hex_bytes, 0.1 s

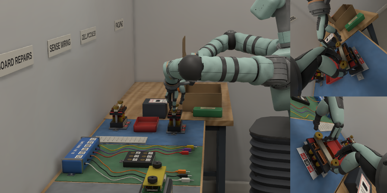R 129 476 2097, 0 100 -1, -98 0 -19, 30, tips 12 18 104, 20 60 106, 6 61 105. L 109 475 1996, 0 100 0, 10 0 -100, 31, tips 13 -18 104, 20 -63 105, 5 -60 105. Base. Camera 588, 0 21 98, 100 2 0

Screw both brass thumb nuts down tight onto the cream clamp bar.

7F47707768008008007438007CC80080083680080083580083F8867728008008006AA7FF82F8008007D68008007CD800800800800
